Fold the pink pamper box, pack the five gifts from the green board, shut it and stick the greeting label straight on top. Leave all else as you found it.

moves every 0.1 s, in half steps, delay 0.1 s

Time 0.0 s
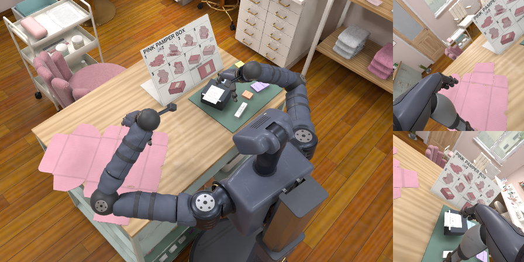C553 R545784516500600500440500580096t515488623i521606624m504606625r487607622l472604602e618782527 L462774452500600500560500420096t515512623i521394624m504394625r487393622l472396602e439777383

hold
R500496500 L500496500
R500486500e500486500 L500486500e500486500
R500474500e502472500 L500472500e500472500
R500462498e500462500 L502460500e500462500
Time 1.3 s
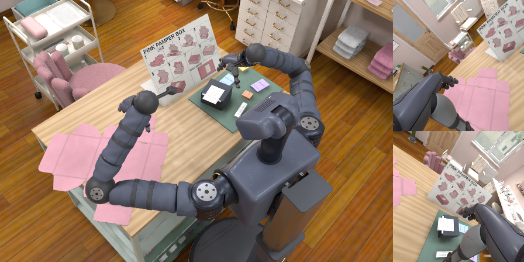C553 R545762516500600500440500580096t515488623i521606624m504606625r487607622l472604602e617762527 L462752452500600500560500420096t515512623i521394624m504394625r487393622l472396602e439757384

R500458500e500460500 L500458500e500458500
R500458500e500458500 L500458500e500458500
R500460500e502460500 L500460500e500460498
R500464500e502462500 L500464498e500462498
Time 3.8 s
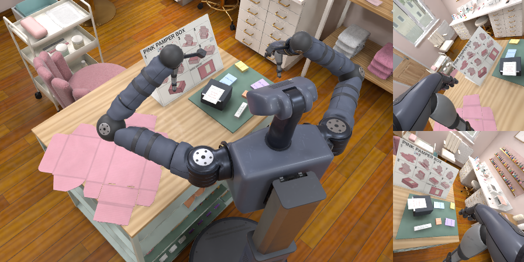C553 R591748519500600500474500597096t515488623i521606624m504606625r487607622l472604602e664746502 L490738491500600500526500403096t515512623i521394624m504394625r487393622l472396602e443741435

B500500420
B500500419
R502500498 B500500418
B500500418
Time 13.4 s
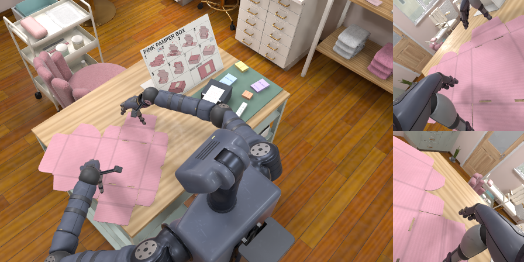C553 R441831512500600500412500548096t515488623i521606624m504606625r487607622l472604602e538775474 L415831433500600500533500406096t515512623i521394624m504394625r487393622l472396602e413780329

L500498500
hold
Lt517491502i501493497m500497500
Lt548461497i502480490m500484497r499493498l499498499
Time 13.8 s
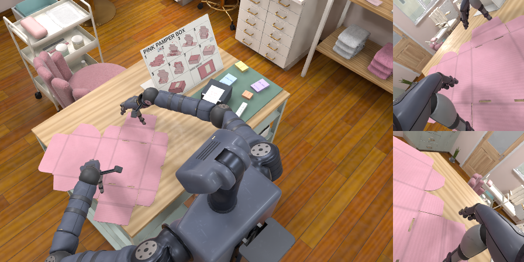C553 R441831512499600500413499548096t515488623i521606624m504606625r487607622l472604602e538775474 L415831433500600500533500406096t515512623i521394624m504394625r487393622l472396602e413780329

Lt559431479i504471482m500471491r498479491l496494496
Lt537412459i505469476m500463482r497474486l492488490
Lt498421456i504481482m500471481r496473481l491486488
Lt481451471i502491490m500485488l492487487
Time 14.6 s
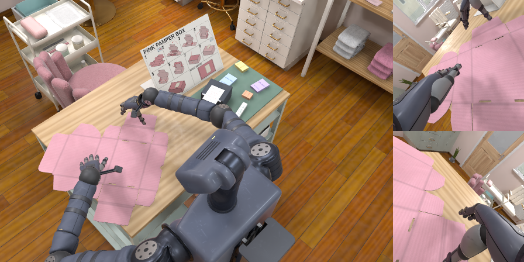C553 R441831512499600500413499548096t515488623i521606624m504606625r487607622l472604602e538775474 L415831433500600500533500406030t560400577i527360601m505350605r483359602l461382591e413780329

Lt480519515i502520514m501596457r507599472l514575492
Lt478516510i501516509m502555442r506570444l515570459
Lt485507502r503525449l517533452
Lt494503499i500502500l505505470
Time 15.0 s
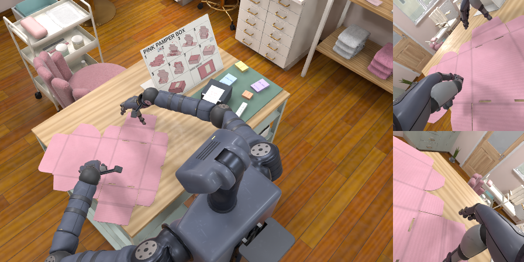C553 R441831512499600500413499548096t515488623i521606624m504606625r487607622l472604602e538775474 L415831433500600500533500406000t539417594i529385620m506460580r490462584l474458586e413780329

Lt499503501i500499499m500500493l499499490
Lt499502500i500499499m500499495r500500498
Rt517509502i501507497m500503500r500501500 Lt500502501r500499496l500499498
Rt548539497i502520490m500516497r499508497l499502499 Lr500499497
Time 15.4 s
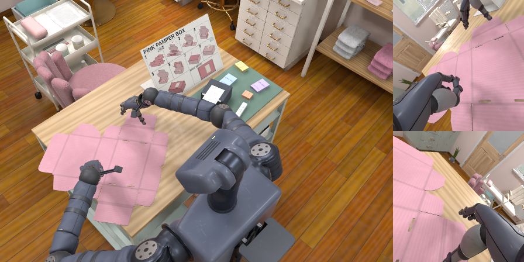C553 R441831512499600500413499548096t515488623i521606624m504606625r487607622l472604602e538775474 L415831433500600500533500406000t533421594i528392624m505460564r490463561l478463556e413780329

Rt559569479i504529482m500529491r498521491l496506496 Lt500501501
Rt537588459i505531476m500537482r497526486l492512490
Rt498579456i504519482m500529481r496526482l491514488
Rt481549471i502509490m501514489r497516486l492513487
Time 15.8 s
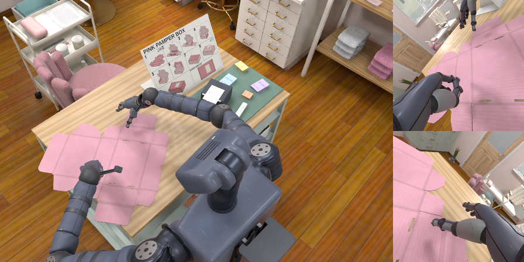C553 R441831512499600500413499549057t580568596i526638604m504642612r485631611l467612597e538775474 L415831433500600500533500406000t533422595i528393624m505460564r490462559l478462554e413780329

Rt483520488m501506494r498506495l496505494
Rt490505499i501500500m500493506r500499501l498502497
Rt494495508i502491508m500453522r501477515l500492506
Rt489487515i503483514m500404504r505424514l506457515
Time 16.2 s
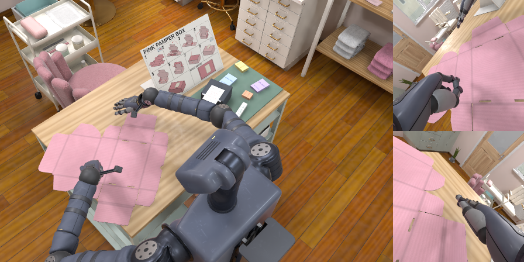C553 R441831512499600500413499548027t559601577i527639602m504646609r483640603l461618591e538775474 L415831433500600500533500406000t533422595i528393624m505460564r490462559l478462554e413780329

Rt481481516i502480514m501402456r507401475l514425492
Rt478484510i501484509m501441442r506426443l515430459
R500500500500498500500t485490504m501484460r503472446l517467452
Rt493497500i500498500l505495470
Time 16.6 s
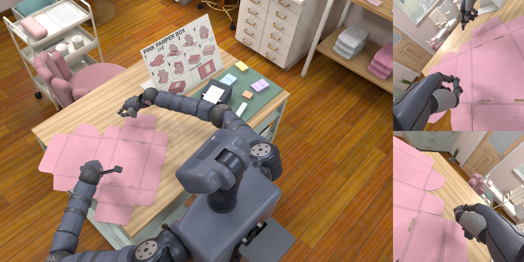C553 R441831512499600500413499549000t539583594i529615620m505540580r490539585l474542586e538775474 L415831433500600500533500406000t533422595i528393624m505460564r490462559l478462554e413780329

Rt499497500i500501499m500500494r500501493l500500492
R500504500i500502499m500501495l500500497 L500504500
R500526498i500502499r500501498l500501498 L500526498
R498548498e490512488 L500550498
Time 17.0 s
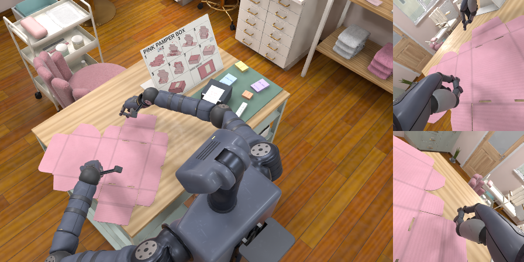C553 R441832513499600500412499548000t533578594i528608623m505540565r490537560l478537557e537776473 L415832433500600500533500406000t533422595i528393624m505460564r490462559l478462554e413781329

R498550498e488512488 L500550498
R498538500l500500499 L500538500
R502530500 L500530500
R504524498 L500522500
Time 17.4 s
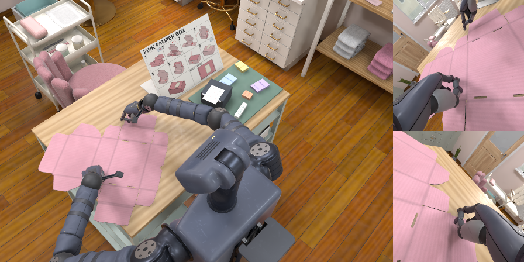C553 R441841512500600500412500548000t533578594i528608623m506540564r490538558l478538555e535778471 L415841432500600500533500406000t533422595i528393624m505460564r490462559l478462554e415784329

R512514498 L500514498i501497498
R522506497500502500500i501502498 Li501497498
R532506495500502498500i501502498 Li501497497
R538506493i501501498 L500510500
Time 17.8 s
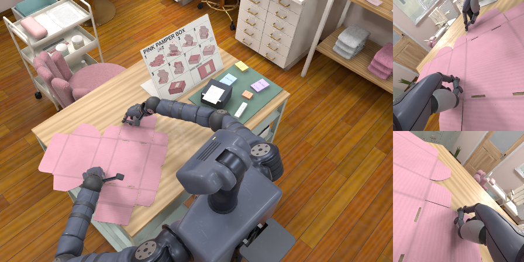C553 R443844511499600500412499548000t533578594i529609623m506540564r490538558l478537554e538780471 L415843432500600502533502406000t533422595i529392623m505460564r490462559l478462554e416785329

R546506488i500501498 Li500497497
R553504482498502498500i500501498 Li499499497
R559504476i500500497
R563504472i500502497 Li498503500
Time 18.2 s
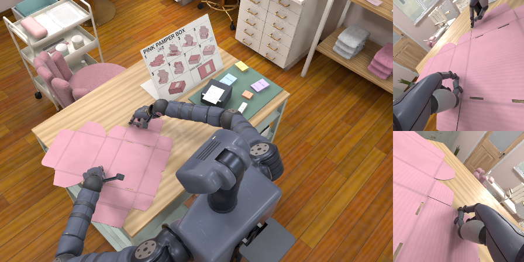C553 R454844508499600501413499549000t533578594i529611622m506540564r490538558l478537554e554782475 L415844433500600501533501406000t533422595i530388619m505460564r490462559l478462554e416785329

R565504468i500502496e572496509 Li499502500
R563502466i500502497
R559500462i500500498 Li499501501
R553502460i500497500 Li499502502
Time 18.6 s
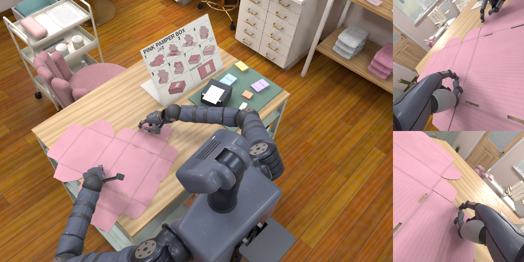C553 R467844502499600500413499549000t533578594i529616617m506540564r490538558l478537554e566782476 L415844433500600501533501406000t533422595i529389618m505460564r490462559l478462554e416785329

R547502460500498500500i500497501
R541500462i500497502 L498504498i499502502
R535500469498498498500i500496502
R525502475i500496503 Li498503502
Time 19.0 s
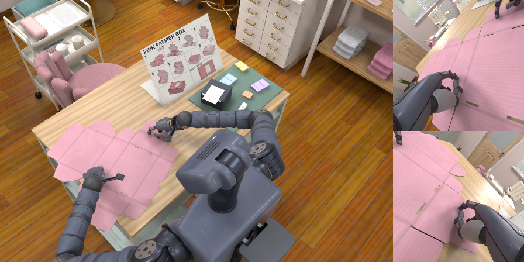C553 R478844492499600501413499549000t533578594i529613617m506540564r490538558l478537554e580781475 L415844433500600501533501406000t533422595i529389620m505460564r490462559l478462554e416785329

R508502490
R494504504i500496503 Li498503502
R492504508
Ri499496502 Li499504502
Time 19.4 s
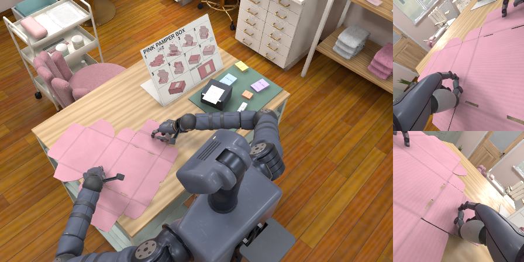C553 R480844491499600500412499548000t533578594i530610620m506540564r490538558l478537554e581781475 L416844432500600501533501406000t533422595i529389621m505460564r490462559l478462554e416785329

L498506500i499504502
R498508502i498497502 L498506498
R498504502i498497502 L498506498i499504502
R494482510i498496502
R489462522i499499501 L498506500
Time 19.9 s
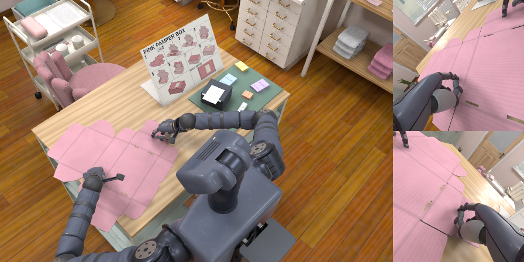C553 R480843491499600500412499548000t533578594i529608622m506540564r490538558l478537554e581781475 L416843432500600502533502406000t533422595i529389621m505460564r490462559l478462554e416785329

R473468539500504498500i500502500 Li499503501
R462488551i501503499e458494510
R456498558500504500500i501502499e448494510
R456498560500506500500 Li499503501
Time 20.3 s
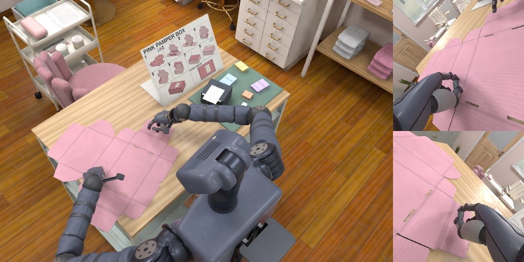C553 R472838502500600500414500550000t533578594i529609622m506540564r490538558l478537554e572778477 L416843433500600502533502406000t533422595i529390622m505460564r490462559l478462554e416785329

R458498558500506500500
R462502553500506500500
R477516533
R492530510
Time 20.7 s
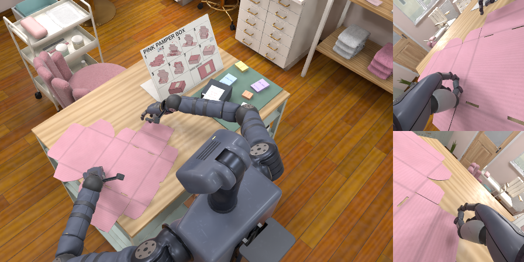C553 R465838512500600499415501553000t533578594i529610621m506540564r490538558l478537554e563778478 L415843433500600502533502406000t533422595i529390622m505460564r490462559l478462554e416785329

R500536502
R502532500
R510518494
R524510489 Li500503501
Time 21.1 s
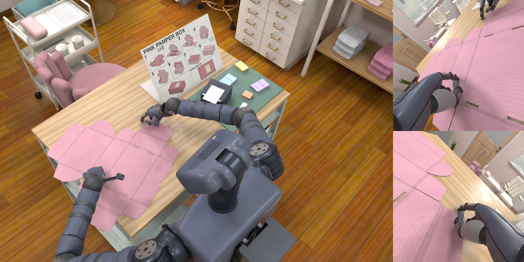C553 R465844512499600500415499553000t533578594i529611621m506540564r490538558l478537554e561781476 L416843433500600502533502406000t533422595i529390621m505460564r490462559l478462554e416785329

R529508485
R531506483i499496502
R537506477i499495502
R543506470i499494503
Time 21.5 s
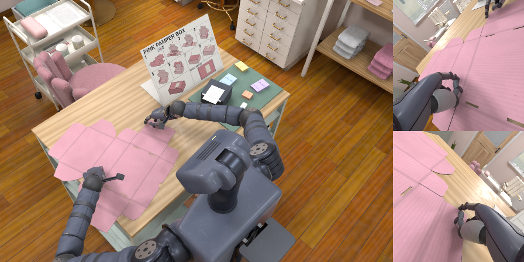C553 R471844509499600500416499554000t533578594i529614620m506540564r490538558l478537554e567781476 L415843433500600502533502406000t533422595i529390621m505460564r490462559l478462554e416785329

R547506466i500493503
R549506462i500493503 Li498503501
R547506462
R543506464498498496500e542486498 Li498502501
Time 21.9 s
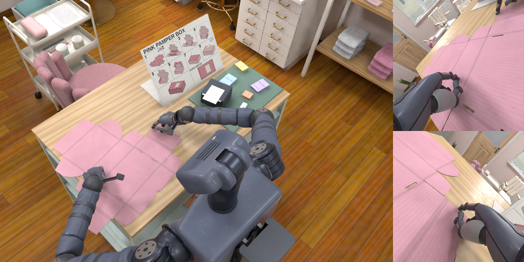C553 R480844501499600501416499554000t533578594i529614620m506540564r490538558l478537554e578781475 L416843433500600502533502406000t533422595i529391622m505460564r490462559l478462554e416785329

R535506467i500492503
R525506473498498496500
R512506490i499491503
R498506502
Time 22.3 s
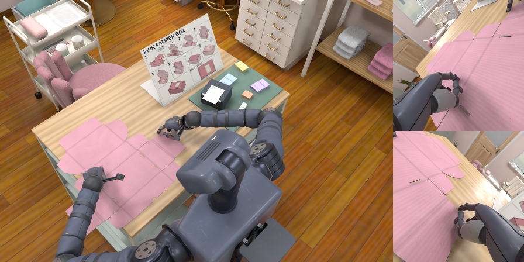C553 R487844496499600500415499553000t533578594i529612621m506540564r490538558l478537554e586779475 L416843433500600502533502406000t533422595i529391622m505460564r490462559l478462554e416785329

R496506504i499491503 Li498502500
R500508502i499491502
Ri499493502
hold
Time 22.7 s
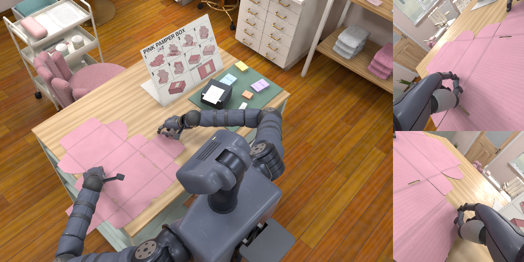C553 R486844496499600500415499552000t533578594i529608622m506540564r490538558l478537554e585779475 L416843433500600502533502406000t533422595i529390621m505460564r490462559l478462554e416785329

R504502498 L498500498
R504466496500496498500 L502462500496504500500
R506428490500490498500i499495501 L508424502498510500500i499502501
R507424480500480502500i500503499 L520426503500522500500i501499500e480460503
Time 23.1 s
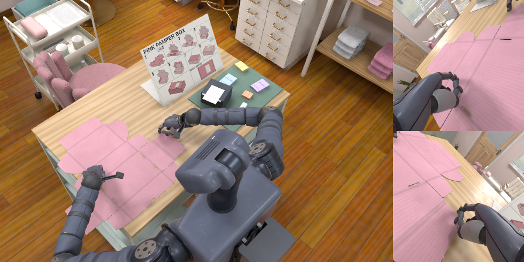C553 R486839496499600500414499550000t533578594i528603623m506540564r490538558l478537554e586778475 L416838433500600501531501405000t533422595i527392622m505460564r490462559l478462554e415784329

R511446468498470504500i501506498 L532452503498532500500
R511466464498464504500i501506498 L534470507498536500500i501498500
R509476464498464504500 L536478509500538498500i501499500
R509476466498464504500i500502500 L534480507500538498500
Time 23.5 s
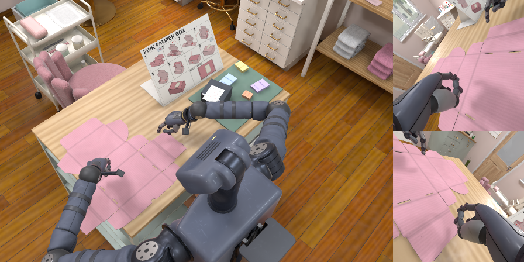C553 R488828489496600500404497529000t533578594i529609621m506540564r490538558l478537554e592770477 L423828434499600500507500400000t533422595i528390621m505460564r490462559l478462554e412777330

R511476466498464504500 L534482505500538500500
R511476464498464506500 L534480505500536500500
R511478464498464506500 L536480507500536498500
R509478466498464504500 L536482507500538498500
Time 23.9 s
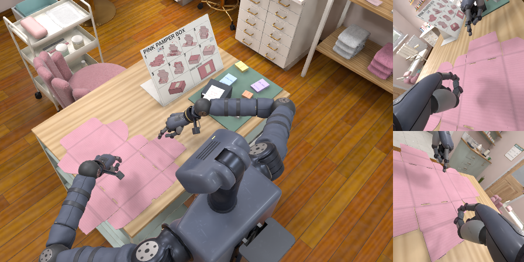C553 R490822481493600498400493502000t533578594i529610622m506540564r490538558l478537554e596766476 L430823435500600500478500402000t533422595i529390622m505460564r490462559l478462554e411775333

R509478466498464504500 L534482507500538500500
R509476464498464506500 L532482507500536500500
R511476464498464506500 L534480507500536500500
R511478466500464504500 L534480505498536500500
